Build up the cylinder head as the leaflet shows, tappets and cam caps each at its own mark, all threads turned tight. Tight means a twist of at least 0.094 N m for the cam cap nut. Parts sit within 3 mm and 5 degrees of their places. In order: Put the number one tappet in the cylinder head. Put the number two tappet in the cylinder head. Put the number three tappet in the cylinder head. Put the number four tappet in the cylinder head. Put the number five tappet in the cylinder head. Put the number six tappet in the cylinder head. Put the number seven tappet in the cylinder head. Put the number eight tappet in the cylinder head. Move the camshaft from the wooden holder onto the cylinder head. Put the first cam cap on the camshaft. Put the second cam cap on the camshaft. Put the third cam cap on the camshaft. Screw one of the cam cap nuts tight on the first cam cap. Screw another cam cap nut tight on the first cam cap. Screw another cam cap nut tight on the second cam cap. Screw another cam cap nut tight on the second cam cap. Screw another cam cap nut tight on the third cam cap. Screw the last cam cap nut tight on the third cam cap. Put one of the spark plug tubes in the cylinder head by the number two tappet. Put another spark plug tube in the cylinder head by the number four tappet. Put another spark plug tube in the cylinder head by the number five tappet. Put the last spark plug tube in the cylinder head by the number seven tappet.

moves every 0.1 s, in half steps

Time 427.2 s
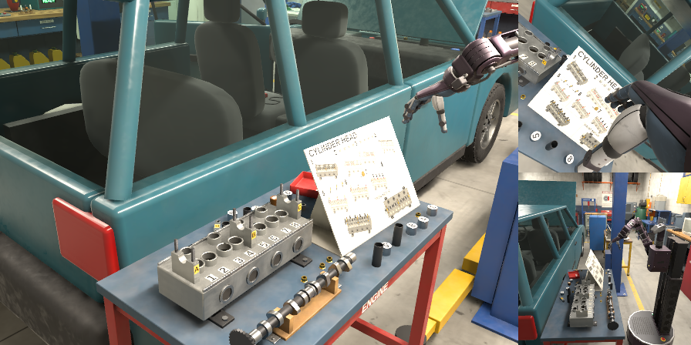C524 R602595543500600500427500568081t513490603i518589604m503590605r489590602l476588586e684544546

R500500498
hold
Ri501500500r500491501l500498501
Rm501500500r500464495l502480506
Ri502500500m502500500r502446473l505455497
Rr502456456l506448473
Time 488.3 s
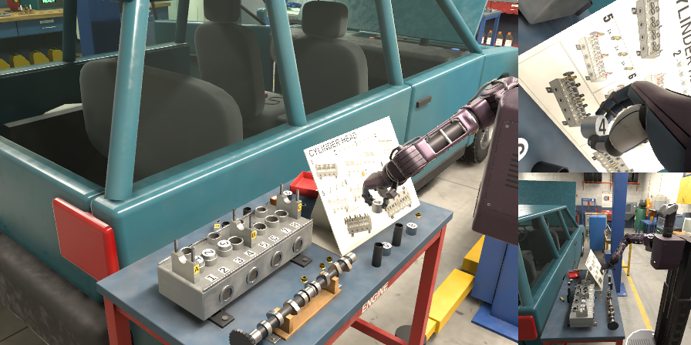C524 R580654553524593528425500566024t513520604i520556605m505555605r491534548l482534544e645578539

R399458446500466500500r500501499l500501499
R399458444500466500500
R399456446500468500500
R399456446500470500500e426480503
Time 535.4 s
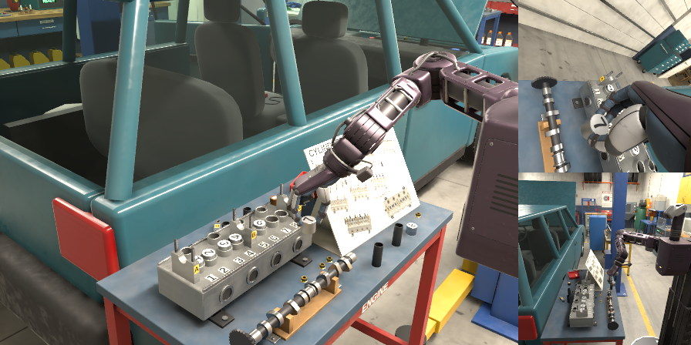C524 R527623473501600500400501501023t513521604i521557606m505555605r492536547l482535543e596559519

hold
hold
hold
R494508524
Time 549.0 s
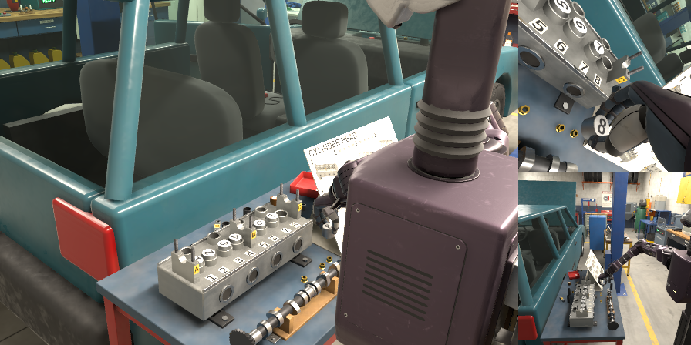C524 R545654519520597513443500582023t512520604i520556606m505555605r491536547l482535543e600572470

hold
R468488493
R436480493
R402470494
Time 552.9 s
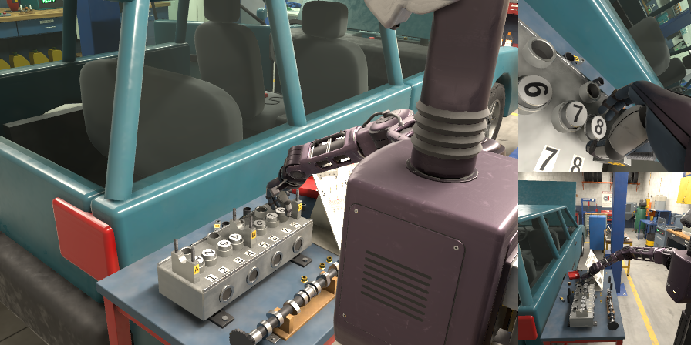C524 R517654540518597513443500582038t512513604i520564605m505563605r491536547l482535543e567579476

Ri500503500r500498504
Rm501501500r500499504l501498503
Rr500499504l501499503
Rr500501503
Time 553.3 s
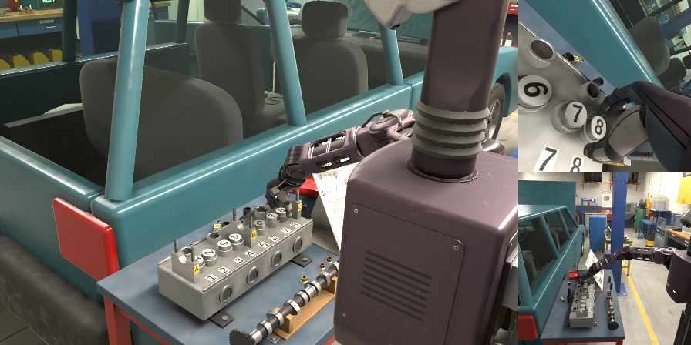C524 R517654541518597513443500582049t513509605i520570605m505570605r492533554l482532548e567579476

Rr500500502
R500480496r500500501l500500501
R500450496
R502420484
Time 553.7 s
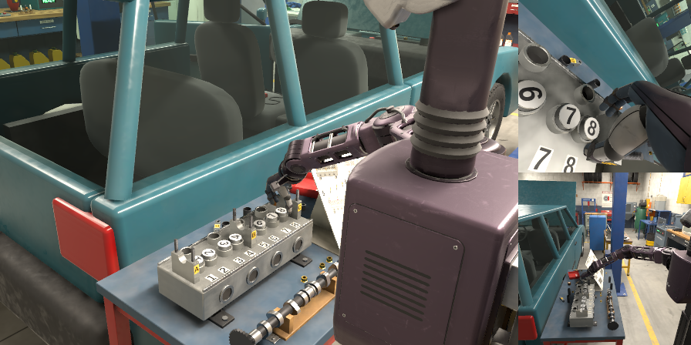C524 R517649540518597513443500582049t513509605i520570605m506570605r492534555l482532550e568577476

R505400464e558444503
R511416434500494500500e570448499
R514456404500488500500
R516502384500484498500
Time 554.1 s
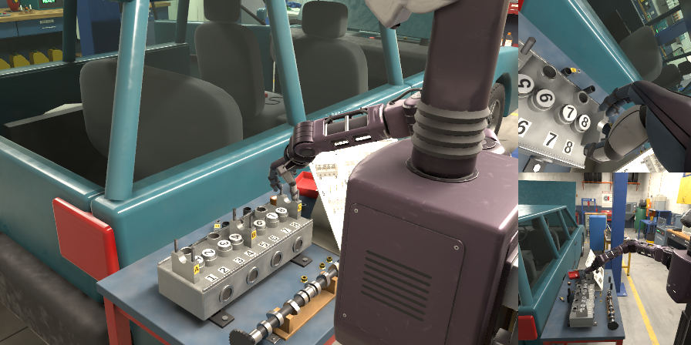C524 R519636528518597515439499579049t513509605i520570605m506570605r492534555l482532550e581568476

R516532378500484498500
R516550378500486498500
R516558380500486498500
R516560380500486498500
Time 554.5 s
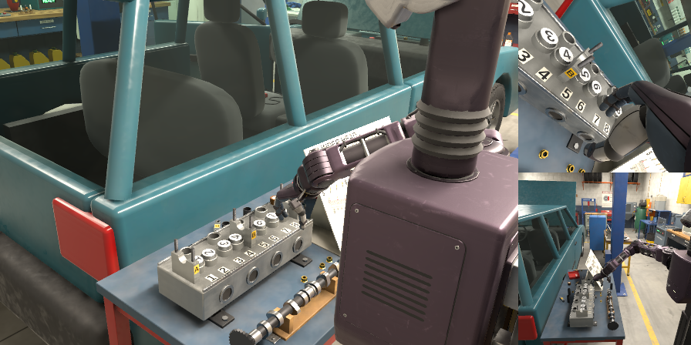C524 R522645506517597517432499573049t513509605i520570605m506570605r492534555l482532550e590571474

R516558382500486498500
R516556382500486498500
R516556384500486498500e496524498
R514556398500488498500
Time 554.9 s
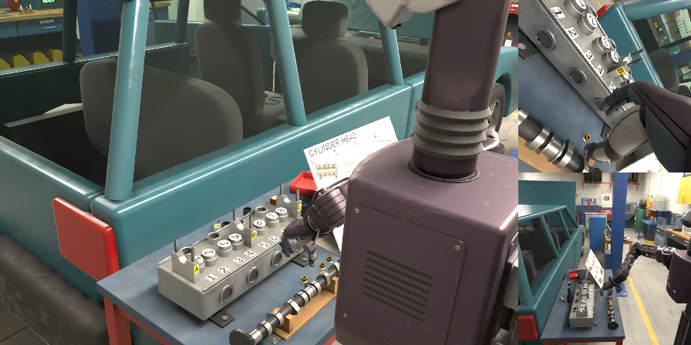C524 R526656484516597519425499567049t513509605i520570605m506570605r492534555l482532550e592576473

R509556420498490498500
R505546450
hold
R500508492
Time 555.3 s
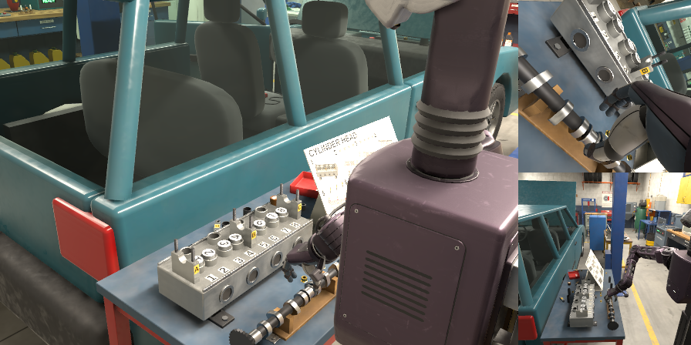C524 R527663475517597519423500564049t513509605i520570605m506570605r492534555l482532550e589580473

R500500498
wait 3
R498498500
hold
R498500500
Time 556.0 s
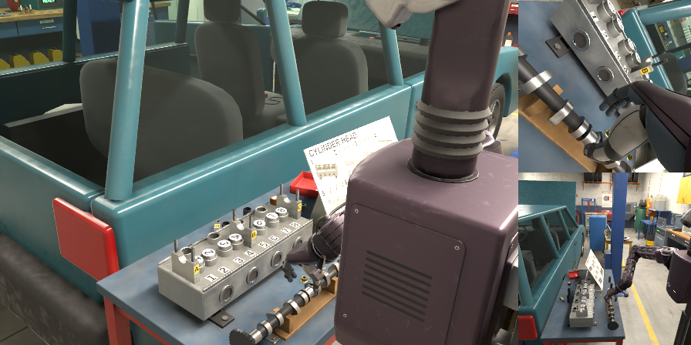C524 R527663476517597519423501564049t513509605i520570605m506570605r492534555l482532550e589580473

hold
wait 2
R498514498502500500500
R498530498
R498542498
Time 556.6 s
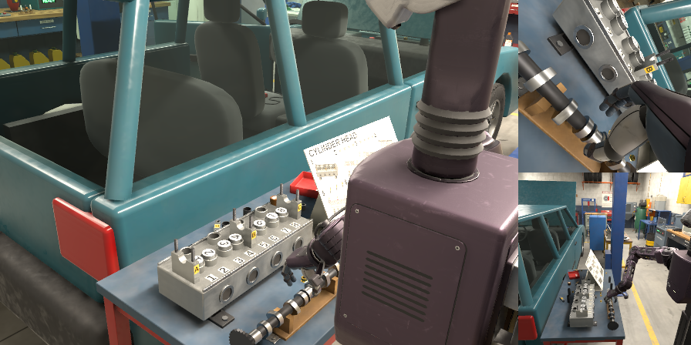C524 R527667476517597520423500564049t513509605i520570605m506570605r492534555l482532550e588582473

R498544498
R498542498
R498536498
R498522498
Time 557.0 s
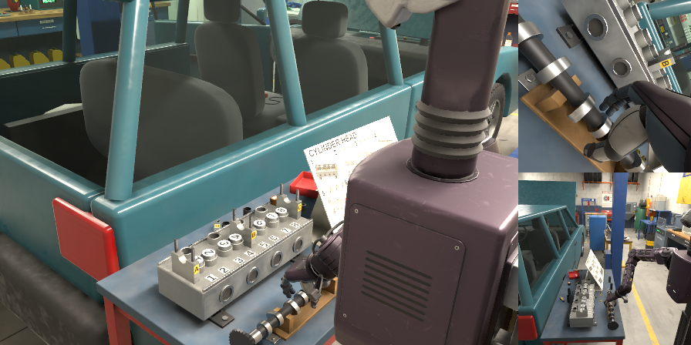C524 R526674476517597520423500564049t513509605i520570605m506570605r492534555l482532550e584586472

R498508500502500500500
R500502498
R500500498
hold
Rt500505500i500495500m500495500
